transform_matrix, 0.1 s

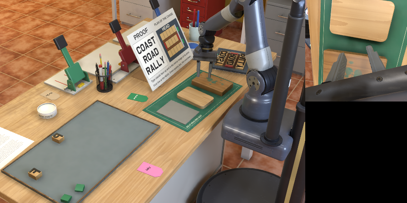R 374 -74 97, -12 25 -96, 95 31 -4, 43. Base. Camera -409 1562 1189, 45 -69 -57, -83 -55 0
matrix: -0.290 0.949 -0.125 0.374 0.916 0.313 0.252 -0.074 0.278 -0.041 -0.960 0.097; gripper: 0.043
base: 0.000 0.000 0.000

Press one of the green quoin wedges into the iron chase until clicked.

matrix: -0.301 0.943 -0.143 0.380 0.894 0.332 0.300 -0.009 0.331 -0.038 -0.943 0.099
